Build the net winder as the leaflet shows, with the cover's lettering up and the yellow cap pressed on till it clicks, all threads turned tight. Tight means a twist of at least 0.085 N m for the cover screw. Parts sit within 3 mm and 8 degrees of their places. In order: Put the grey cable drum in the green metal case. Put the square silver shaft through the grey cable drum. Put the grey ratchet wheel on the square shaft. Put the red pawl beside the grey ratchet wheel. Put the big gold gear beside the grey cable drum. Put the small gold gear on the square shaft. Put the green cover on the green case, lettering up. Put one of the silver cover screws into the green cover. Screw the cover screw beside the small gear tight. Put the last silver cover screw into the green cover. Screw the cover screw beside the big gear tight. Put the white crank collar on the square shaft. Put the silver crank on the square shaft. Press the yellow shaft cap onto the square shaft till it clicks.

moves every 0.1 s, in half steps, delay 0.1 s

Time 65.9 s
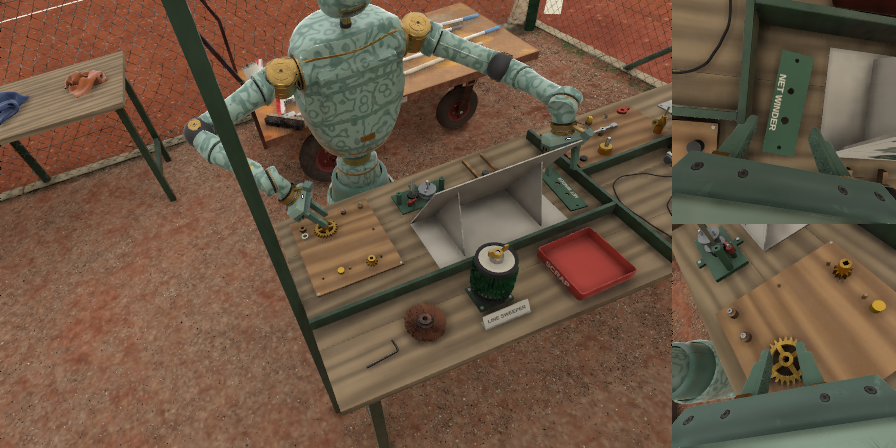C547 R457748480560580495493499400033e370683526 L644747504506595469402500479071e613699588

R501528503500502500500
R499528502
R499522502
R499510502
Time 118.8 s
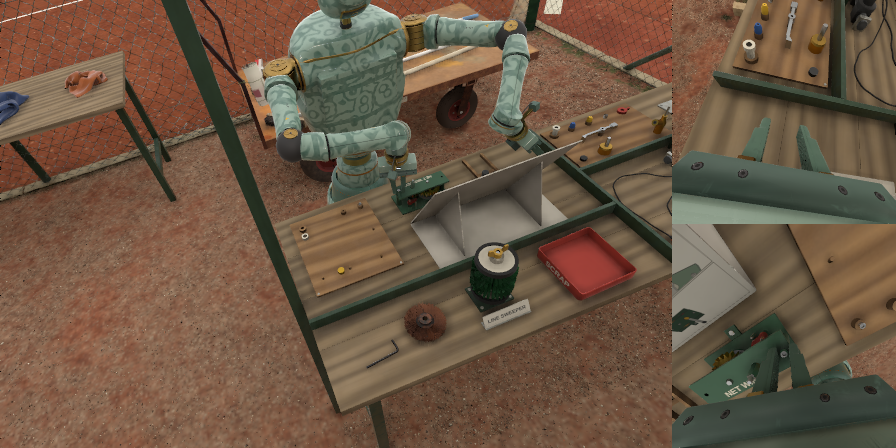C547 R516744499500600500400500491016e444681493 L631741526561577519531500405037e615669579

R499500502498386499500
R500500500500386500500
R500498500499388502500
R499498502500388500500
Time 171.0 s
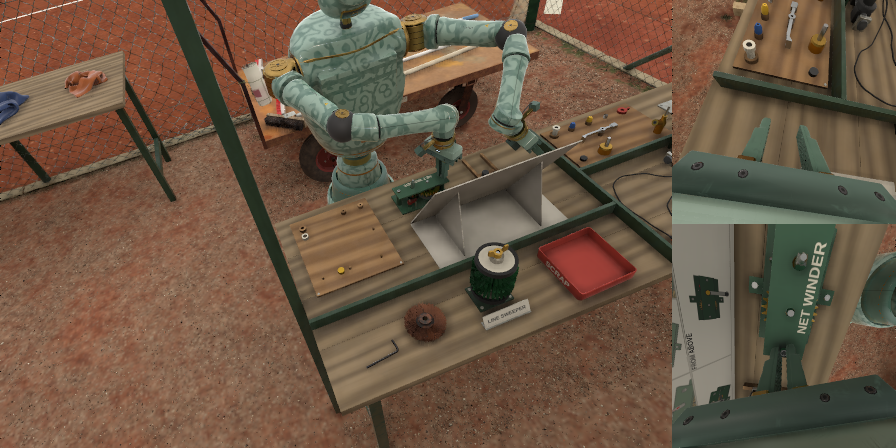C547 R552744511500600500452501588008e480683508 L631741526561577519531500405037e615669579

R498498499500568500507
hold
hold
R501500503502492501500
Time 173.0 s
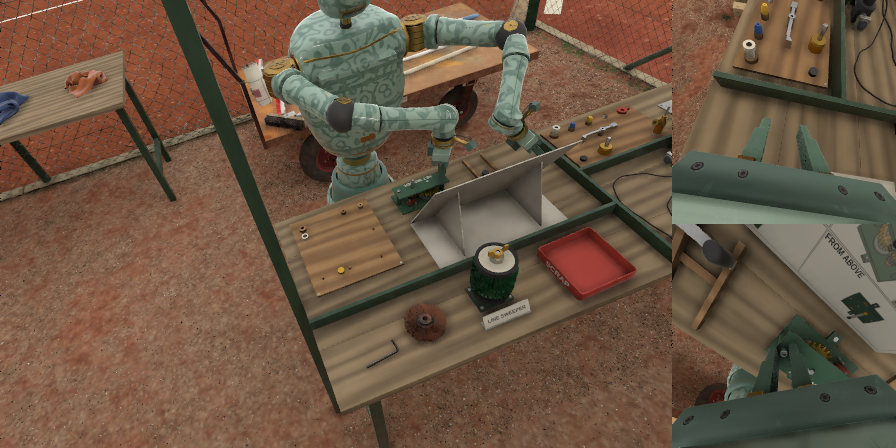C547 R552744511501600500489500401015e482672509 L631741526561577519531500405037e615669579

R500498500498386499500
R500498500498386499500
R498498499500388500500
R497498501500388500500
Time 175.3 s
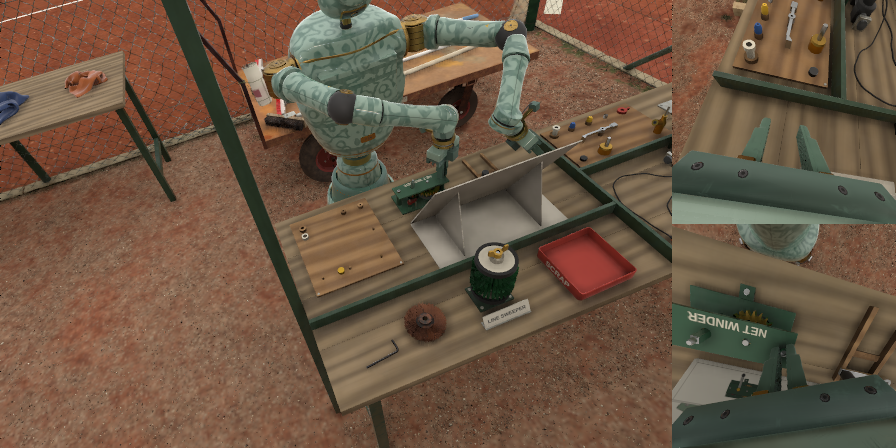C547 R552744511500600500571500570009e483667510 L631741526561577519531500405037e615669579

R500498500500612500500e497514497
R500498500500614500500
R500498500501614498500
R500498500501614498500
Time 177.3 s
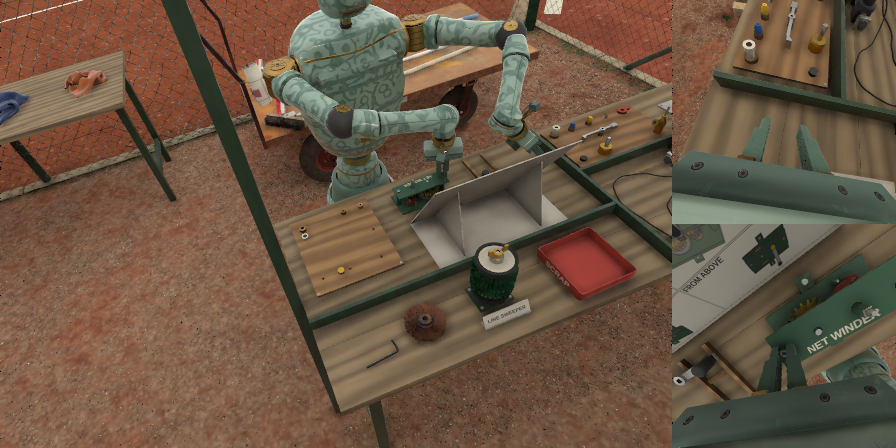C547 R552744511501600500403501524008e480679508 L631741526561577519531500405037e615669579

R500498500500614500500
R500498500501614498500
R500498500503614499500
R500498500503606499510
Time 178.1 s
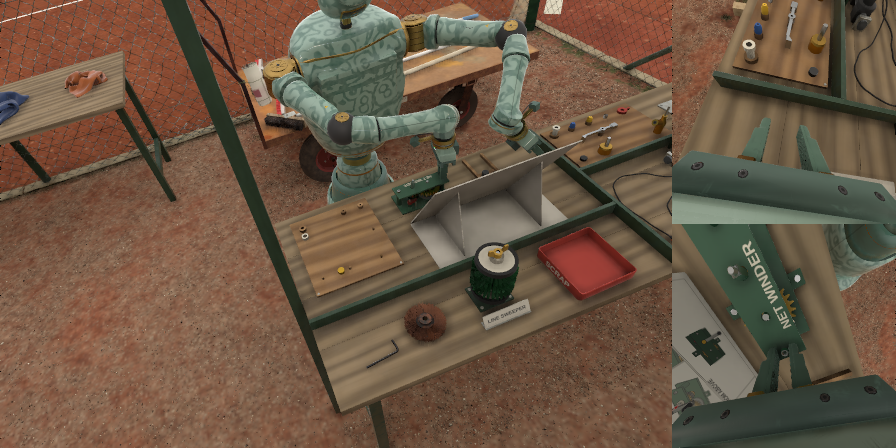C547 R552744511501600500489501599015e480684508 L631741526561577519531500405037e615669579

R499498502498390499500
R499500502498386499500
R500500500499386502500
R499500502499386502500e501490503
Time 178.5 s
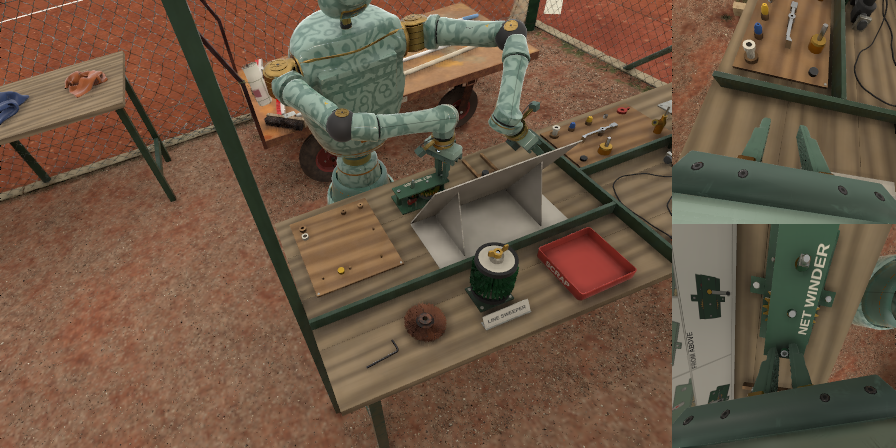C547 R552744511501600500419501559015e481679508 L631741526561577519531500405037e615669579

R499498502498386499500
R497498501498386499500
R498498499500386500500
R500498500500386500500
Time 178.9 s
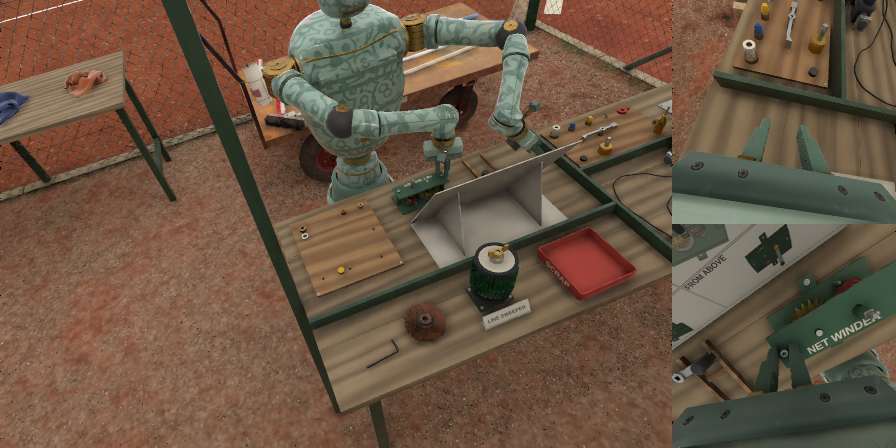C547 R552744511501600499401500490015e481677508 L631741526561577519531500405037e614669579

R501500503500386500500
R499500502498386499500
R500498500498388499500
R500498500498388499500
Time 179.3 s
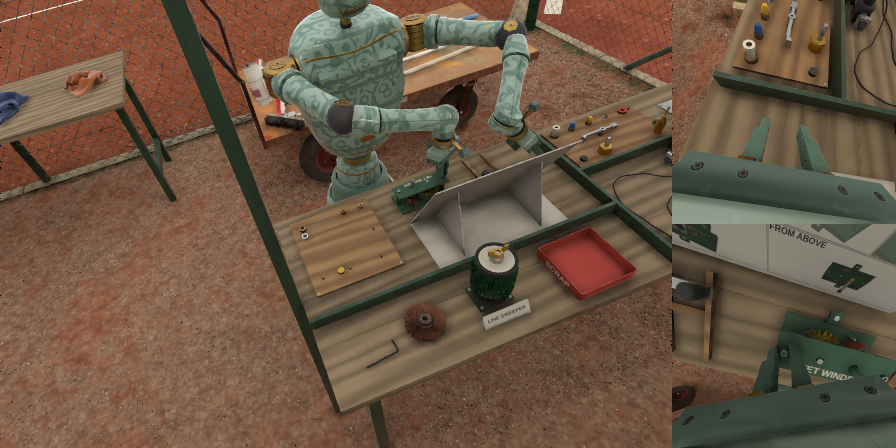C547 R552744511501600500449500414015e481673509 L631741526561577519531500405037e614669579

R499498502500386500500
R499500502500386500500
R499500502500386500500
R498498499498386499500
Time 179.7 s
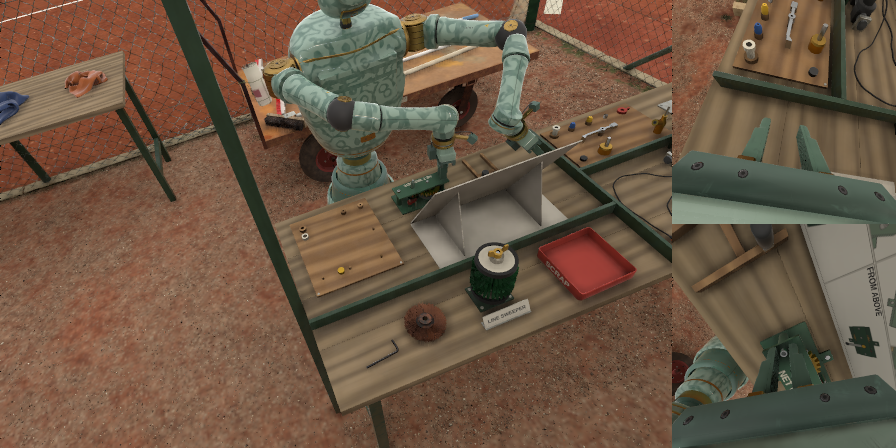C547 R552744511501600500520500402015e482672509 L631741526561577519531500405037e614669579

R500498500498386499500
R500498500497386501500
R499500502499386502500
R499498502500388500500
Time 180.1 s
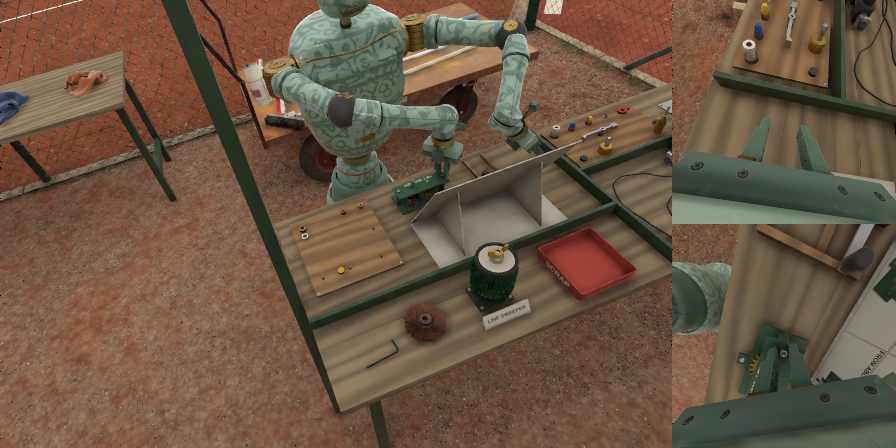C547 R552744511500600499591499459015e483669510 L631741526561577519531500405037e614669579

R497498501500388500500
R498498499500386500500
R499500502500386500500
R499500502498394499500
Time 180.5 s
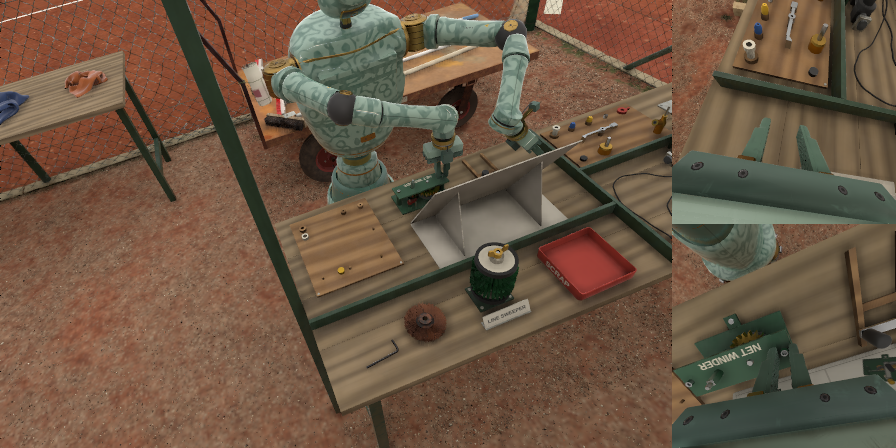C547 R552744511500600500596500529015e483668510 L631741526561577519531500405037e614669579

R499498502498432499500
R500498500500474500500
hold
R500500500500500500485
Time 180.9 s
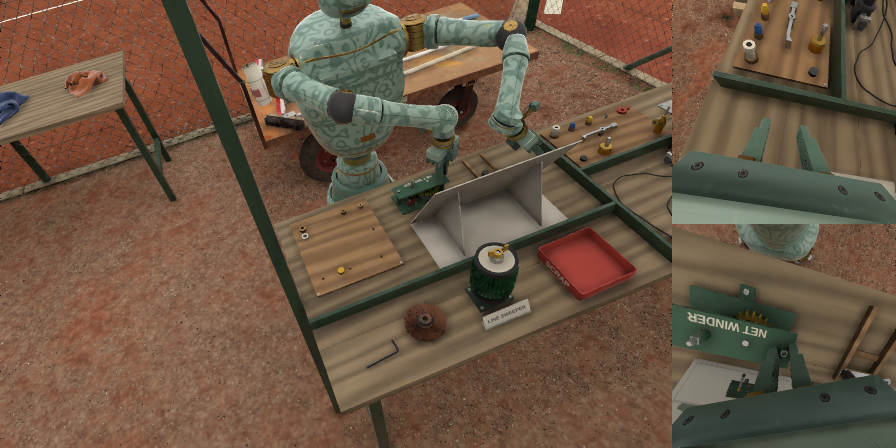C547 R552744511501600500569500573015e483667510 L631741526561577519531500405037e614669579

hold
hold
hold
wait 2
R499498502500548500500e499508497
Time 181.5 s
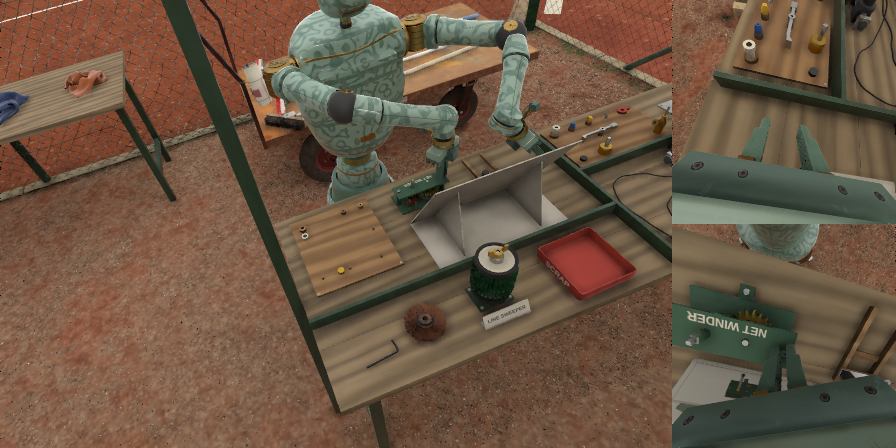C547 R552744511501600500569500573008e483667510 L631741526561577519531500405037e614669579

R499498502500594500500
R499498502500612500500
R499498502502612501500
R499498502503614499500
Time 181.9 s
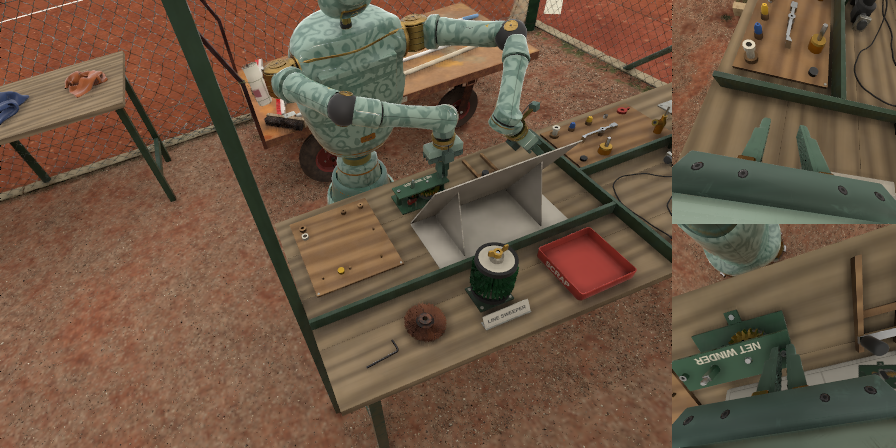C547 R552744511500600499599500517008e483668510 L631741526561577519531500405037e614669579

R499498502501614498500
R499498502500614500500
R500498500500614500500
R500498500501614498500
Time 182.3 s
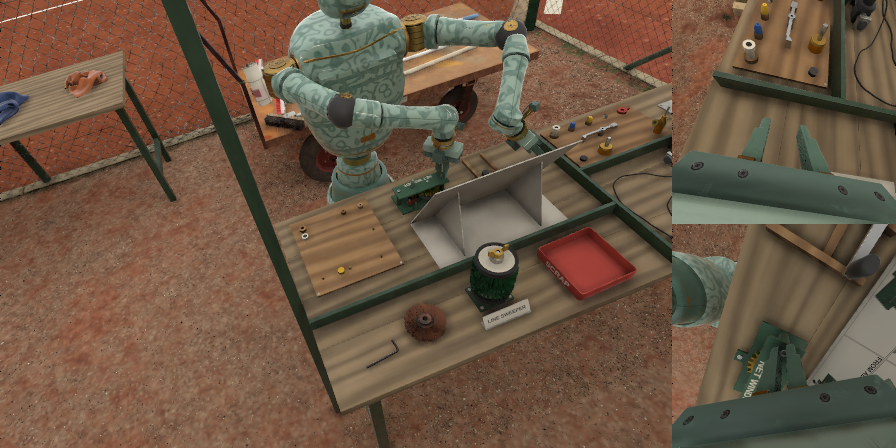C547 R552744511500600499579500438008e482670510 L631741526561577519531500405037e614669579

R500498500501614498500
R500498500502614501500e493516497
R500498500502614501500
R500498500500614500500
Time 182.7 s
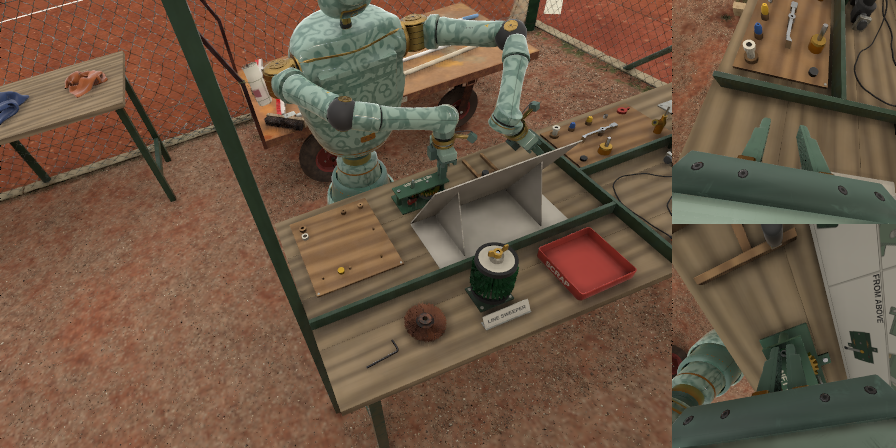C547 R552745511500600500496500400008e482673509 L631741526561577519531500405037e614669579

R500498500498614499500
R500498500501614498500
R500498500501612498500
R500498500500612500500
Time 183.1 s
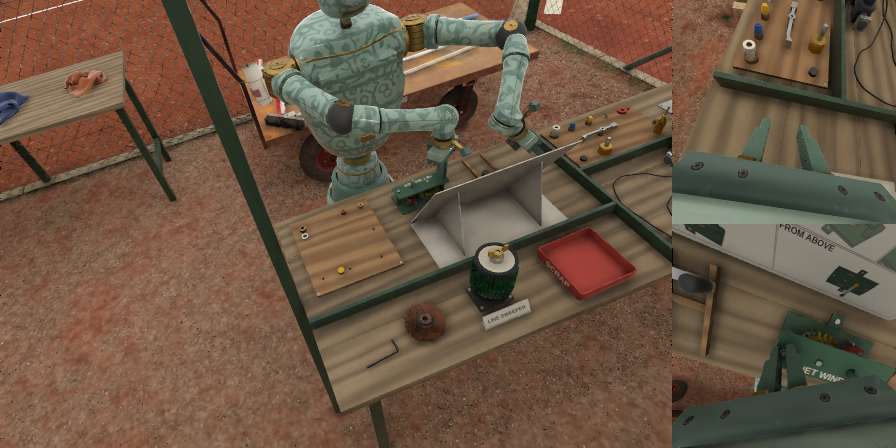C547 R552745511501600500424500435008e481675508 L631741526561577519531500405037e614669579

R500498500500614500500
R500498500500614500500
R500498500500614500500
R500498500501614498500
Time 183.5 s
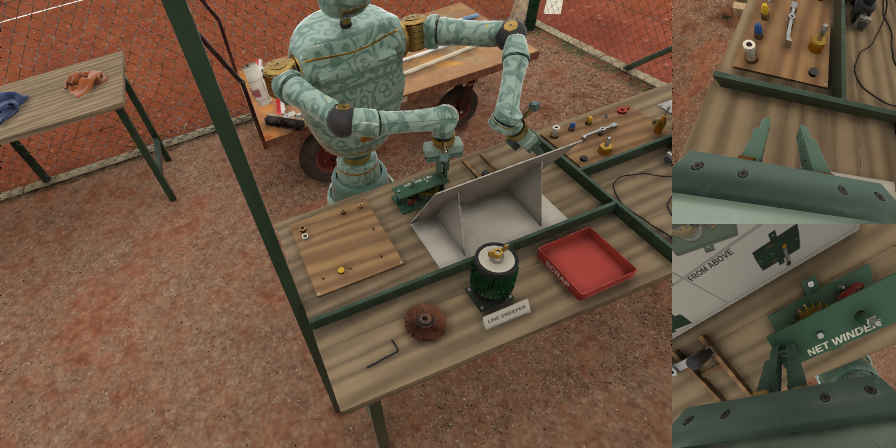C547 R552745511500600499401500513008e481677508 L631741526561577519531500405037e614669579

R500498500501614498500
R500498500503614499500e500524500
R500498500502614501500
R500498500502614501500
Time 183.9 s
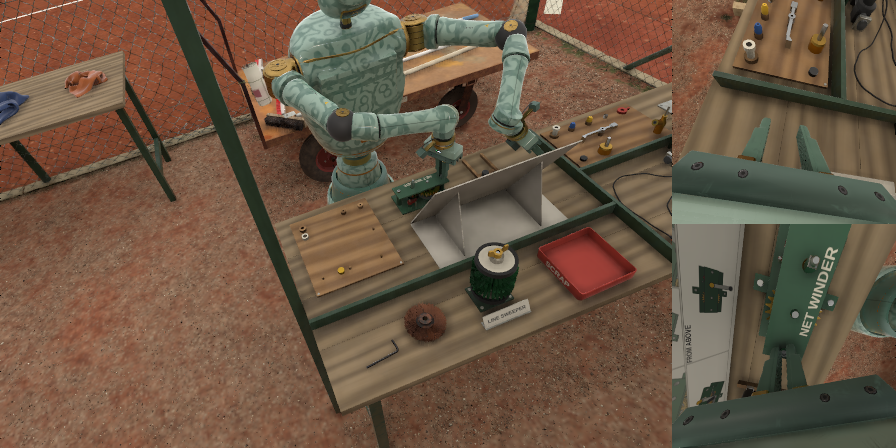C547 R552745511500600500435500576008e480680508 L631741526561577519531500405037e614669579

R500498500500606500510
R500498500501566498507
R500498500501524498500
R500500500500504500500
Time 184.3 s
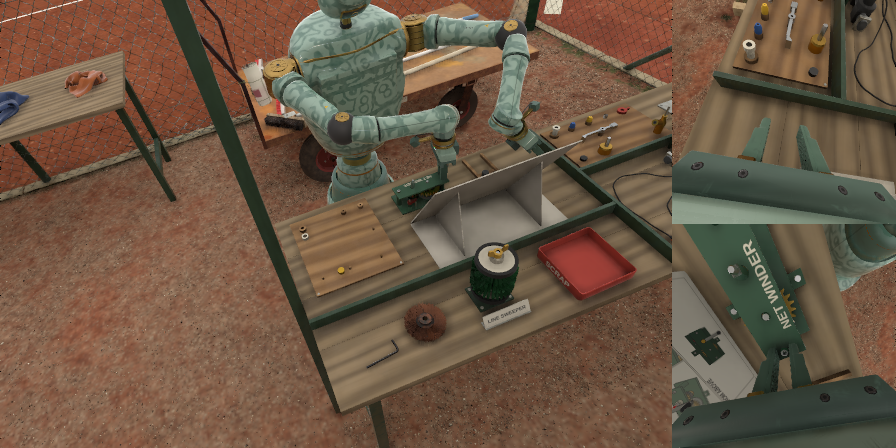C547 R552744511501600500491500600015e480684509 L631741526561577519531500405037e615669579

R499500502500492500500
R499500502500454500500
R497498501500414500500
R497498501498394499500
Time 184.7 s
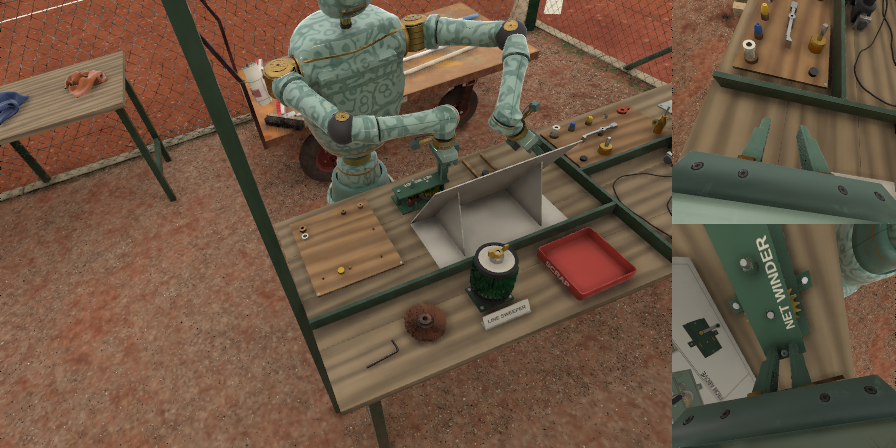C547 R552745511501600500460500592015e480682508 L631741526561577519531500405037e615669579

R499500502498392499500
R499498502497390501500
R499498502499390502500
R500498500500390500500
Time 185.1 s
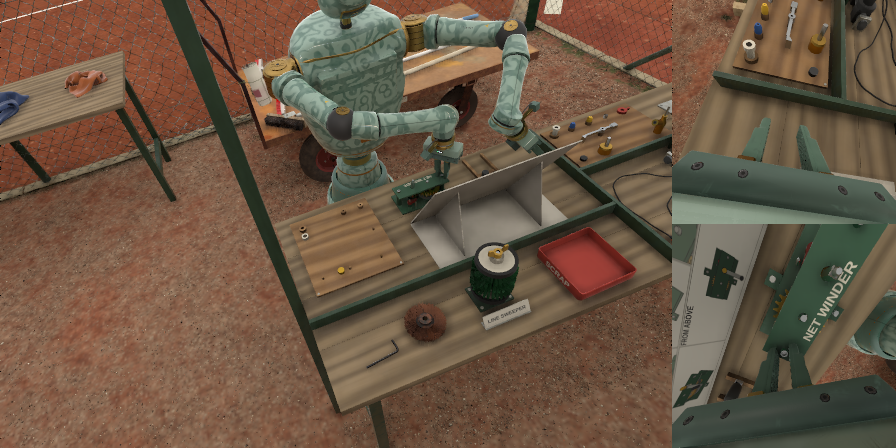C547 R552744511500600499406500535015e481678508 L631741526561577519531500405037e615669579

R500500500500390500500
R499498502498390499500
R499498502498390499500
R499500502500392500500
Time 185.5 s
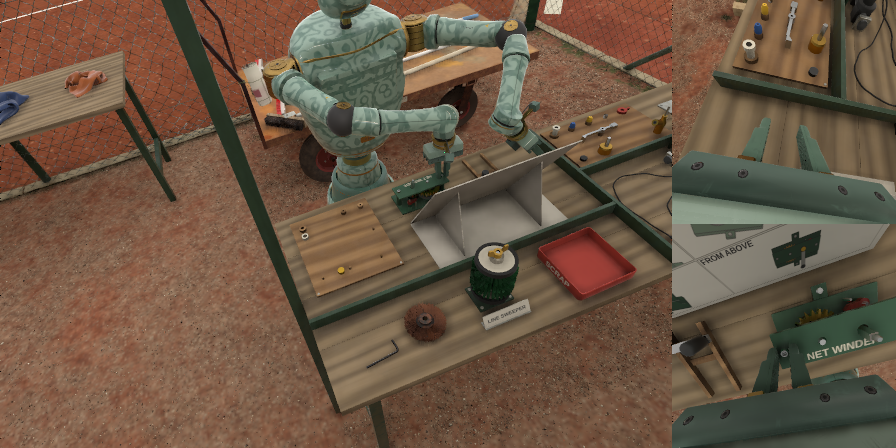C547 R552745511501600499410500456015e481675508 L631741526561577519531500405037e615669579

R499500502500392500500
R500500500498390499500
R500498500498390499500
R499498502500390500500
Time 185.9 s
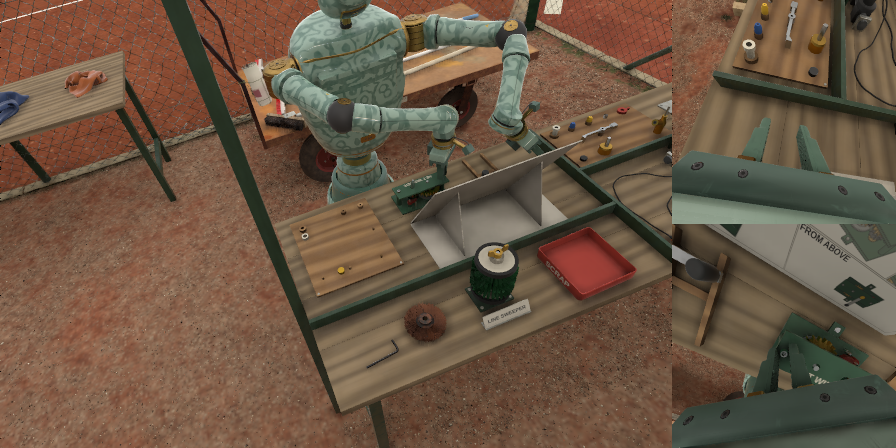C547 R552745511501600499459500409015e482673509 L631741526561577519531500405037e615669579

R499498502500390500500e502496501
R498498499498390499500
R498500499498390499500
R499500502499390502500
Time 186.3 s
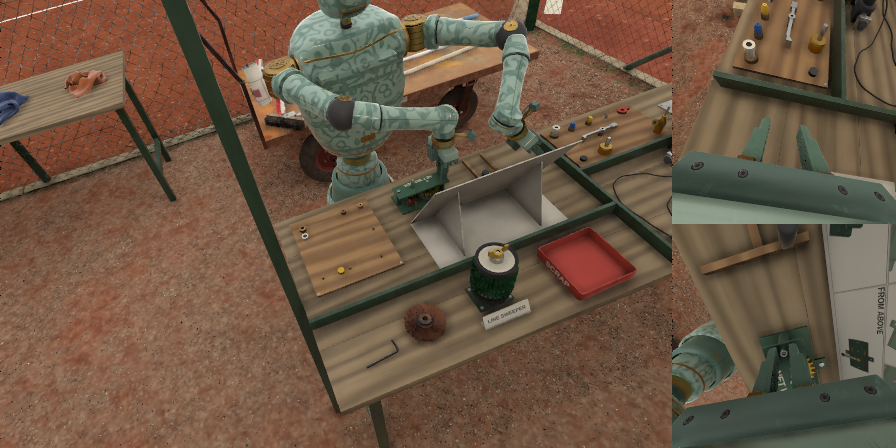C547 R552745511501600500538499408015e482672509 L631741526561577519531500405037e615669579

R499498502499390502500
R500498500500390500500
R500498500500390500500
R499498502498392499500
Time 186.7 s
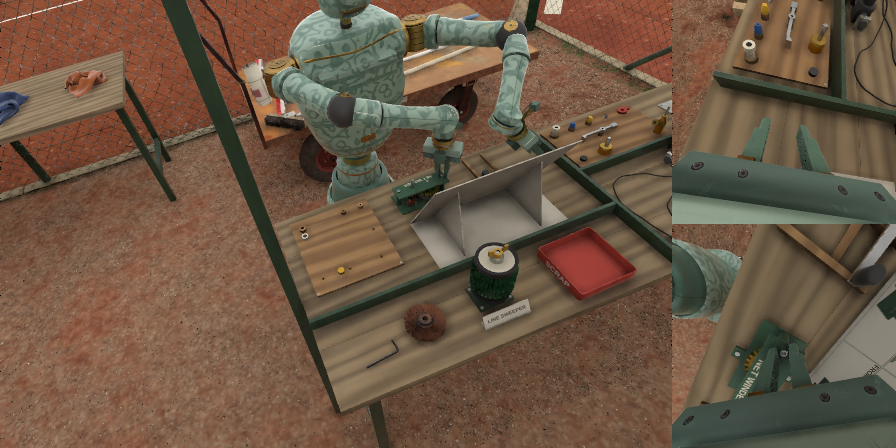C547 R552745511500600500596500473015e483669510 L631741526561577519531500405037e615669579

R499500502498398499500
R497500501500434500500
hold
hold
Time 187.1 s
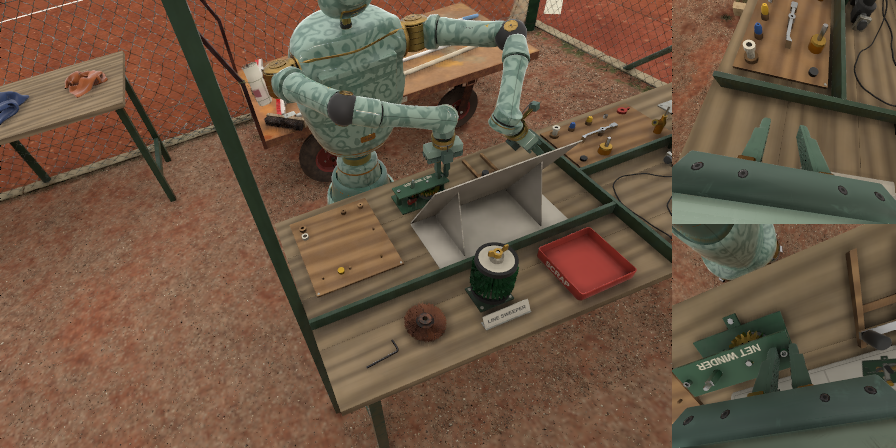C547 R552745511501600500598500522015e483668510 L631741526561577519531500405037e615669579

R500498500500500500485
hold
hold
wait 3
R499498502500546500500
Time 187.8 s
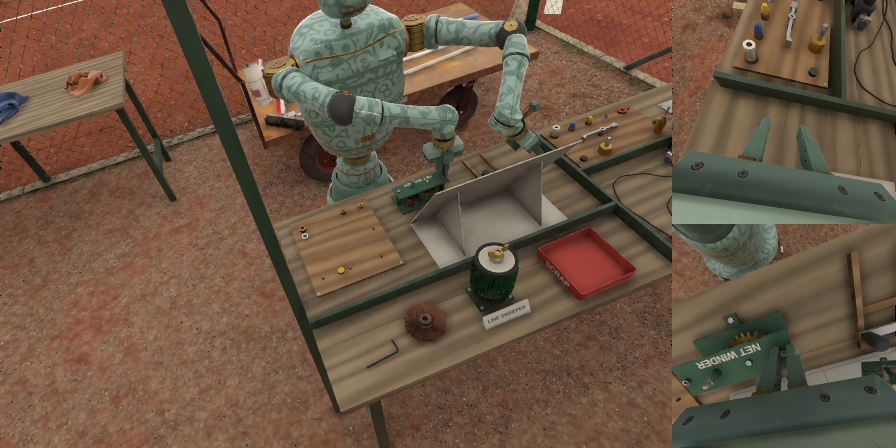C547 R552745511501600500598500522009e483668510 L631741526561577519531500405037e615669579

R500498500500590500500
R500498500500608500500
R500498500500610500500e494512498
R500498500501610498500
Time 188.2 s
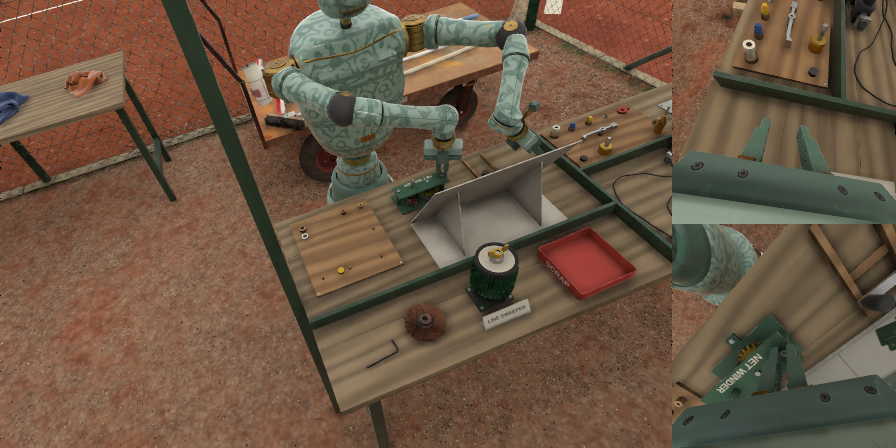C547 R552745511500600500596500471009e483669510 L631741526561577519531500405037e615669579

R500498500501610498500
R500498500501610498500
R500498500500606500500
R500498500500580500500
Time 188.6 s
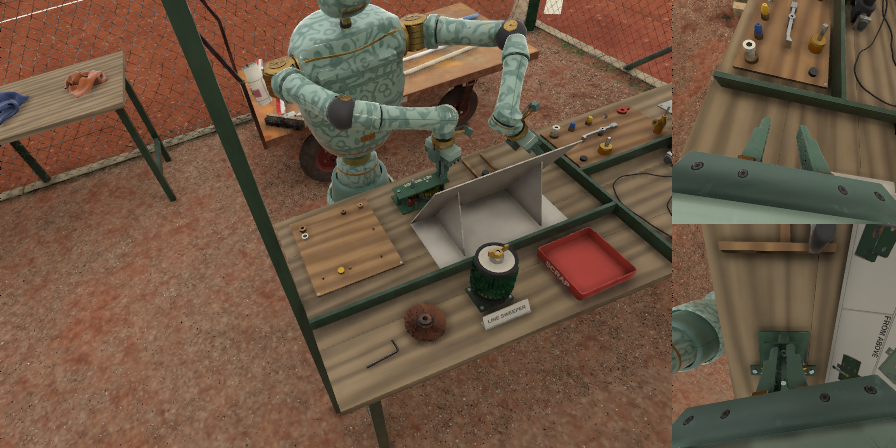C547 R552745511501600499545499411009e482671509 L631741526561577519531500405037e614669579

R500498500500552500500
R500498500501538498500
R500498500501536498500
R500498500500536500500
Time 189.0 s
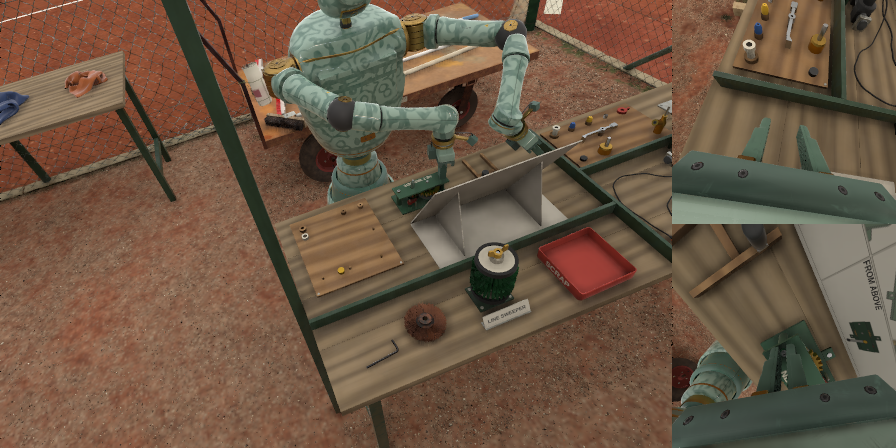C547 R552745511500600499500499400009e482672509 L631741526561577519531500405037e614669579

R500498500500542500500
R500498500500566500500
R500498500500588500500
R500498500500576500500
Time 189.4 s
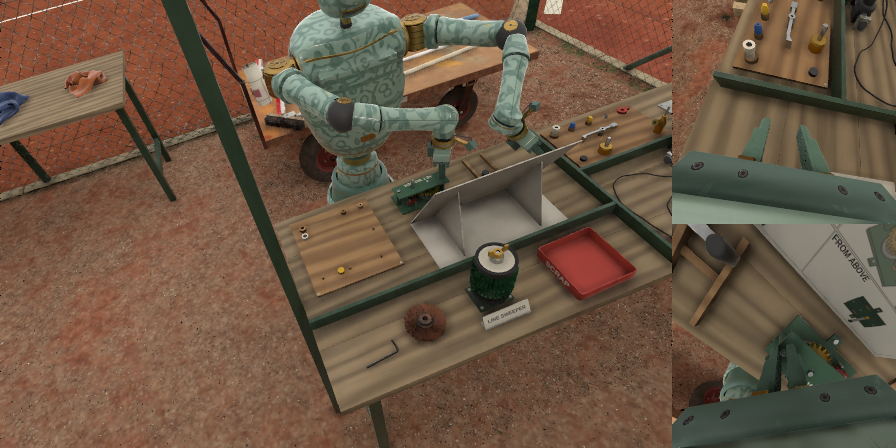C547 R552745511501600500465500406009e482673509 L631741526561577519531500405037e614669579

R497498501500554500500
R497498501500540500500
R497498501500536500500
R499498502500500500500
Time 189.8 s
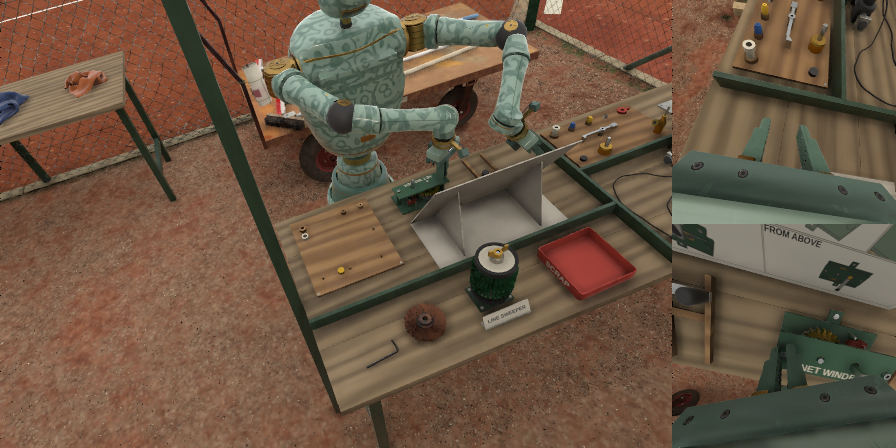C547 R552745511501600499426500433009e481674509 L631741526561577519531500405037e614669579

hold
hold
hold
hold
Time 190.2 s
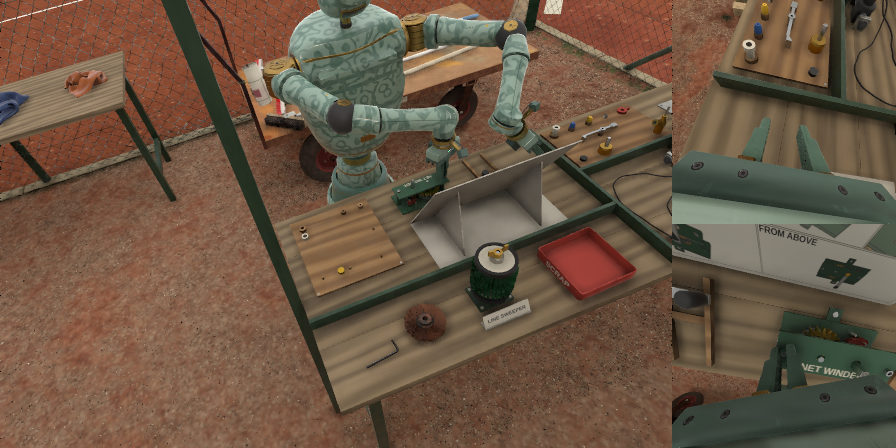C547 R552745511501600499428500431009e481674509 L631741526561577519531500405037e614669579

R498498499500506500500
R498498499500540500500
R500498500500580500500
R499498502500598500500
R499498502501602498500
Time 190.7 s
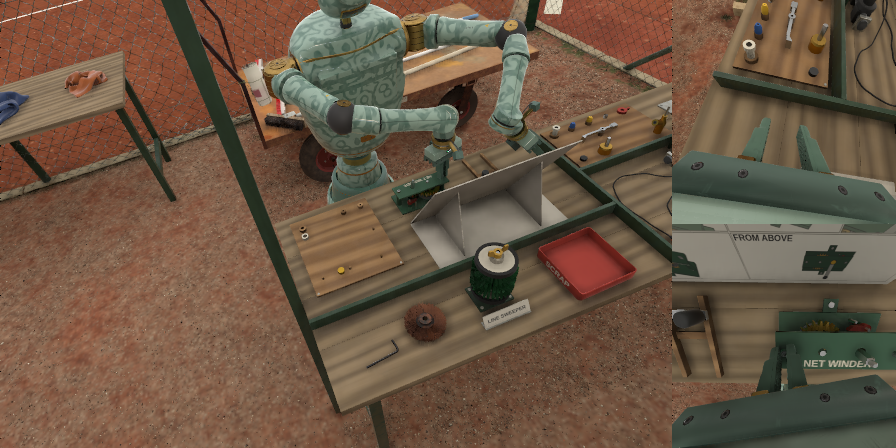C547 R552745511500600499411500455009e481675509 L631741526561577519531500405037e614669579

R499498502501602498500
R499498502503602499500
R499498502502602501500
R500500500502602501500
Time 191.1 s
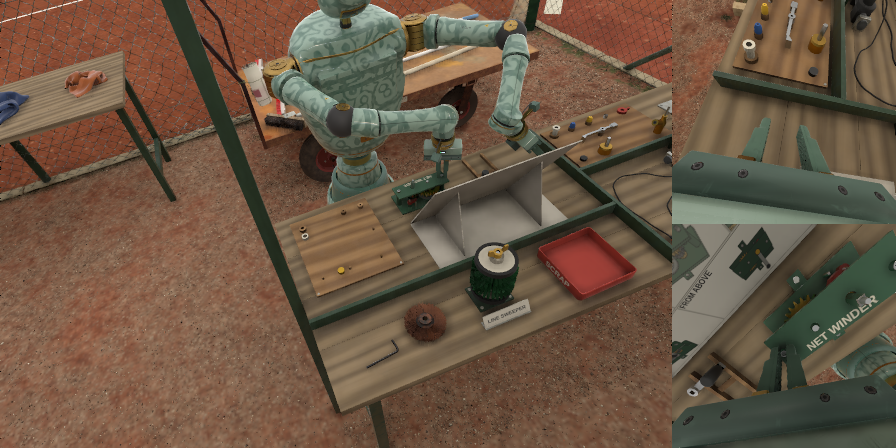C547 R552744511501600499404501527008e481677508 L631741526561577519531500405037e614669579

R500500500501602498500
R500500500501596498510
R500500500500560500507
R500500500500522500500
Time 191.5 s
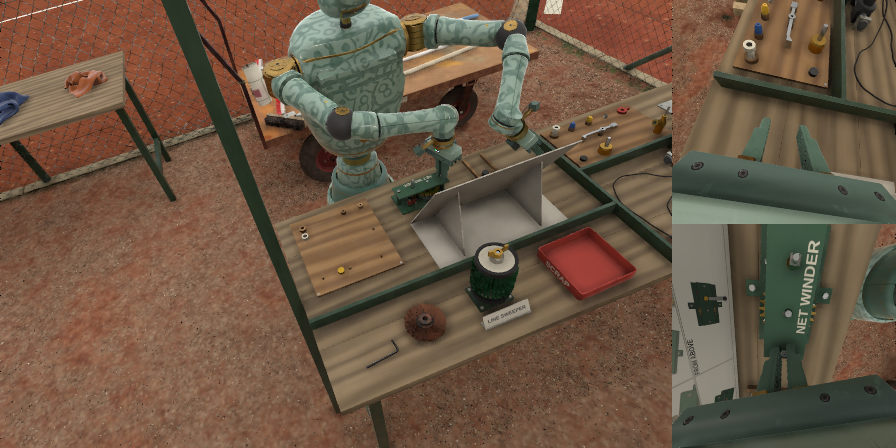C547 R552744511501600500452501587019e480680508 L631741526561577519531500405037e614669579

R499500502500504500500
R499498502500492500500
R499498502500454500500
R500500500498412499500
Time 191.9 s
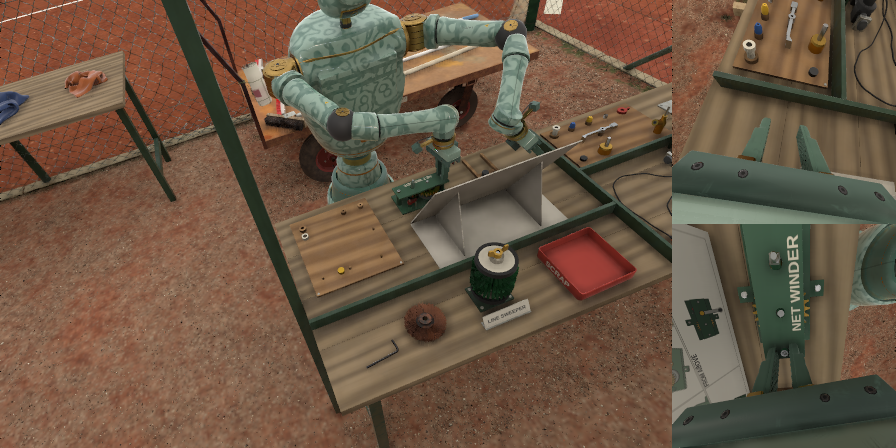C547 R552744511501600500450501587016e480680508 L631741526561577519531500405037e614669579

R500500500498390499500
R497498501497386501500e502490501
R497498501499386502500
R499496502500394500500
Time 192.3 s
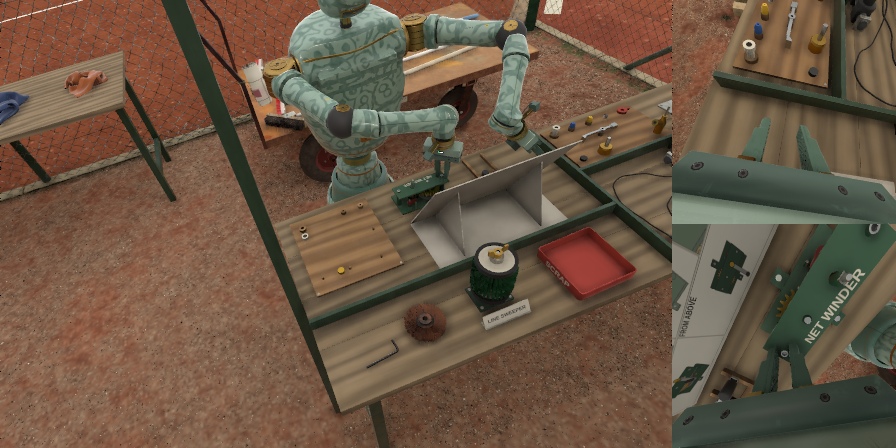C547 R552745511500600499403501525016e481677509 L631741526561577519531500405037e614668579

R498488499498432499500
R490476498496472498500
R472460490494490498500
R451450482492490494500
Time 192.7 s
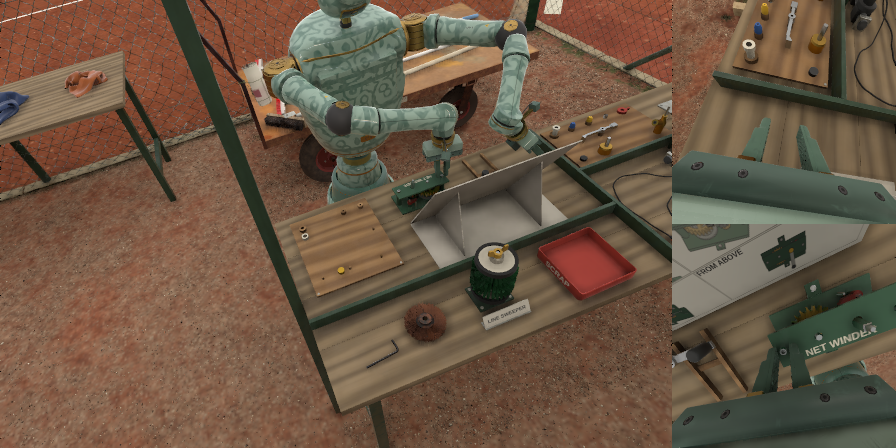C547 R551741510501600498401501483016e478672506 L631741526561577519531500405037e614669579

R427458472488488493500
R410472467488486493504
R403486463487484495500
R400494465485484494503
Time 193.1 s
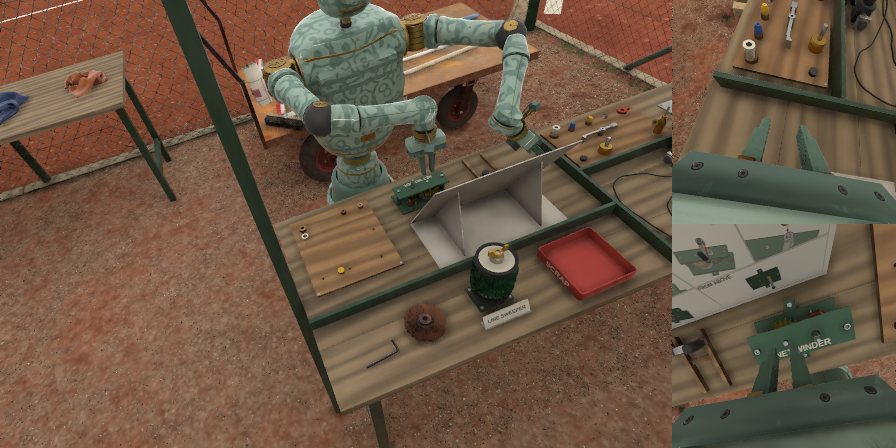C547 R538734505506599491403504475020e464667499 L631741526561577519531500405037e614669579

R398502464485484494500
R398504464486484492503
R398508464486484492500
R398510464485484494503
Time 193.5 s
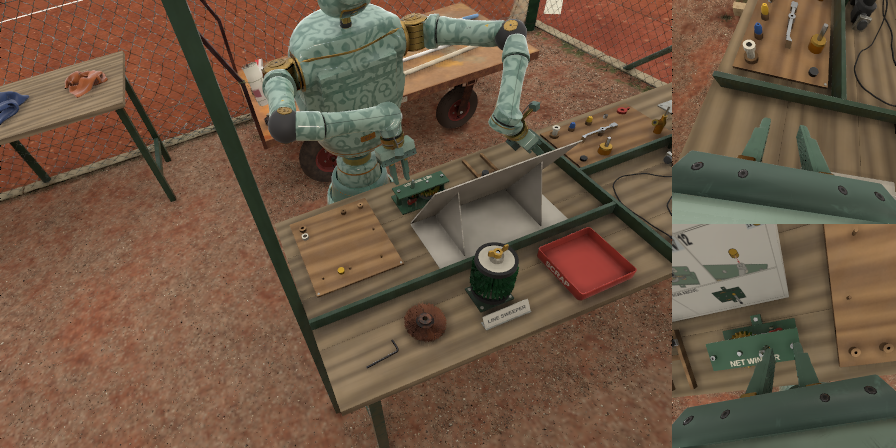C547 R516734498514597481407506463026e440664493 L631741526561577519531500405037e614669579

R401510463487484495500
R403510463487484495503
R403514463485484494500
R402516465485484494500
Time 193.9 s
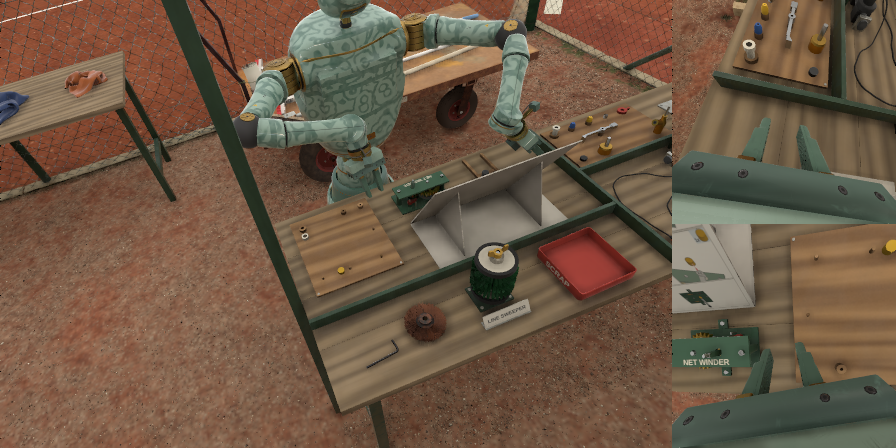C547 R493736489522594473414506450032e408666497 L631741526561577519531500405037e614669579

R402516465486484492500
R404516466486484492504
R404520466485484494500
R403520463485484494500
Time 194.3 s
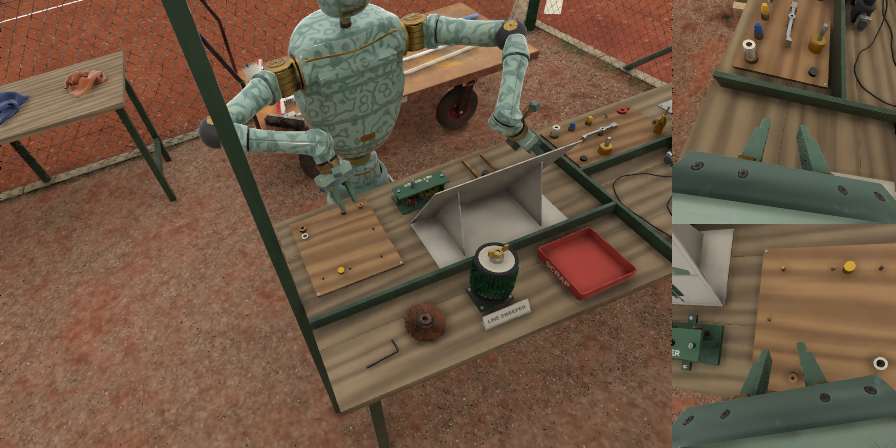C547 R472740482531589467421505439036e383671510 L631741526561577519531500405037e614669579

R402522465486486492500
R405524467486486492500
R412526467486486492500
R419528470487486495500
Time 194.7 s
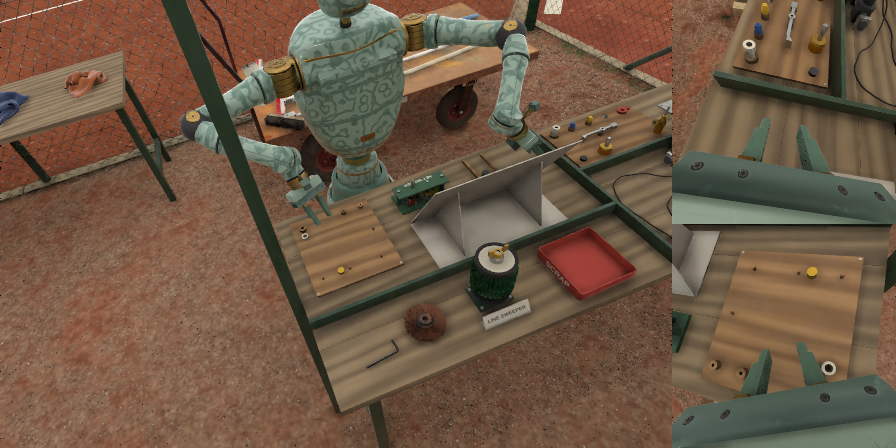C547 R454744476539584462428503431036e370674524 L631741526561577519531500405037e614669579

R439524479491490496500
R464516487493494497500
R485506494496496498500
R496500498
